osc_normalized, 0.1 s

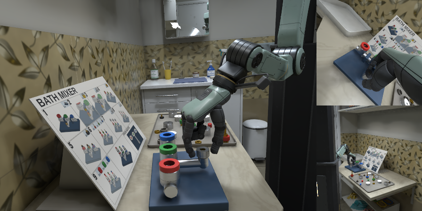R 625 -119 85, -1 0 -100, 76 -65 0, 24, tips 20 26 149, 20 87 150, 8 53 87, -14 49 78. Base. Camera 1104 140 337, -75 -62 -23, -63 78 -7

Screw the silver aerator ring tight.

[0.003, -0.003, -0.001, 0.000, -0.008, 0.181, 0.58, 0.000, 0.000, 0.000, 0.000, 0.000, 0.000, -0.006, 0.003, 0.003, 0.000, 0.000, 0.000, 0.000, 0.000, 0.000]
